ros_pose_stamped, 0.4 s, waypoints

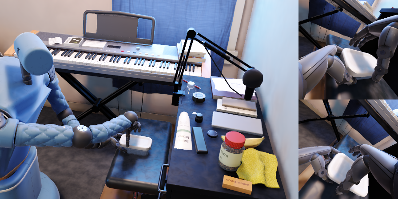R 652 203 544, 0 0 -100, 9 100 0, 96, tips 17 -20 118, 30 113 119, 6 114 121, -19 114 117. L 632 202 489, 90 -7 -44, -8 -100 0, 70, tips 17 -5 124, 28 -91 125, 6 -90 124, -14 -42 57. Camera 798 -1119 1568, -4 86 -51, 99 8 6
right_pose: {position: {x: 0.6521, y: 0.2032, z: 0.5436}, orientation: {x: 0.043, y: 0.999, z: -0.001, w: 0.001}}
right_gripper: {position: 0.0960}
right_thumb: {thumb_x: 0.0170, thumb_y: -0.0201, thumb_z: 0.1184}
right_index: {index_x: 0.0298, index_y: 0.1130, index_z: 0.1194}
right_middle: {middle_x: 0.0056, middle_y: 0.1142, middle_z: 0.1209}
right_ring: {ring_x: -0.0187, ring_y: 0.1139, ring_z: 0.1173}
left_pose: {position: {x: 0.6324, y: 0.2020, z: 0.4888}, orientation: {x: 0.848, y: -0.032, z: 0.529, w: 0.021}}
left_gripper: {position: 0.0697}
left_thumb: {thumb_x: 0.0165, thumb_y: -0.0047, thumb_z: 0.1238}
left_index: {index_x: 0.0276, index_y: -0.0914, index_z: 0.1247}
left_middle: {middle_x: 0.0056, middle_y: -0.0903, middle_z: 0.1245}
left_ring: {ring_x: -0.0135, ring_y: -0.0425, ring_z: 0.0573}

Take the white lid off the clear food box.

right_pose: {position: {x: 0.6517, y: 0.2042, z: 0.5278}, orientation: {x: 0.043, y: 0.999, z: -0.001, w: 0.002}}
right_thumb: {thumb_x: 0.0170, thumb_y: -0.0089, thumb_z: 0.1234}
right_index: {index_x: 0.0286, index_y: 0.1050, index_z: 0.1239}
right_middle: {middle_x: 0.0056, middle_y: 0.1057, middle_z: 0.1245}
right_ring: {ring_x: -0.0174, ring_y: 0.1054, ring_z: 0.1209}
left_pose: {position: {x: 0.6323, y: 0.2023, z: 0.4887}, orientation: {x: 0.848, y: -0.032, z: 0.529, w: 0.020}}
left_gripper: {position: 0.0551}
left_thumb: {thumb_x: 0.0200, thumb_y: -0.0458, thumb_z: 0.1166}
left_index: {index_x: 0.0257, index_y: -0.0695, index_z: 0.1237}
left_middle: {middle_x: 0.0056, middle_y: -0.0703, middle_z: 0.1215}
left_ring: {ring_x: -0.0135, ring_y: -0.0425, ring_z: 0.0562}
